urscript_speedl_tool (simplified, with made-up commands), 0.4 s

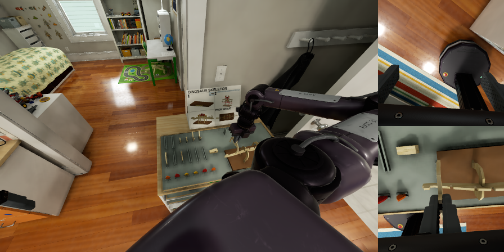R 258 560 399, 0 100 0, 98 0 18, 4. L -447 367 25, 0 100 0, 77 0 64, 110. Base. Head -40 48. Camera 1586, 0 75 67, 100 0 0

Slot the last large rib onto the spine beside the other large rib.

right: speedl(in_tool([-0.037, 0.221, -0.031, 0.00, 0.00, 0.00]), a=5)
right: rq_move(255)
left: speedl(in_tool([0.000, 0.001, 0.000, 0.00, 0.00, 0.00]), a=5)
left: rq_move(0)
set_base([0.000, 0.000, 0.000])
set_head([0.00, 0.00])
